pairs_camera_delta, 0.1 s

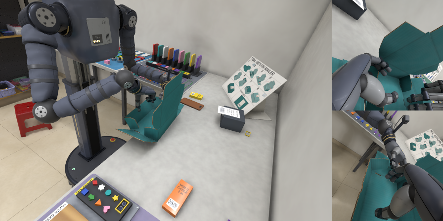R -104 -30 861, 2 77 63, 61 -51 60, 75, tips 15 2 124, 24 92 126, 6 92 125, -10 41 66, -21 39 59. L -3 -55 934, -46 52 -72, -85 -49 19, 47, tips 15 -15 124, 23 -78 125, 7 -76 125, -10 -40 66, -21 -39 59. Base. Camera 1414, 12 -82 -56

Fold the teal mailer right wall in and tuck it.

R: position x=-26 y=-19 z=+25 rotation rx=+3.0 ry=+8.7 rz=+1.2 grip=+1 thumb thumb_x=+0 thumb_y=-1 thumb_z=+0 index index_x=+0 index_y=+0 index_z=+0 middle middle_x=+0 middle_y=+0 middle_z=+0 ring ring_x=+0 ring_y=+0 ring_z=-1 little little_x=+0 little_y=+0 little_z=+0 | L: position x=+2 y=+7 z=+5 rotation rx=+0.7 ry=-0.6 rz=+1.1 grip=+6 thumb thumb_x=+0 thumb_y=+0 thumb_z=+0 index index_x=+0 index_y=+0 index_z=+0 middle middle_x=-5 middle_y=-12 middle_z=+1 ring ring_x=+0 ring_y=+0 ring_z=+0 little little_x=+0 little_y=+0 little_z=+0 | base forward=+0 left=+0 turn_left=+0.0
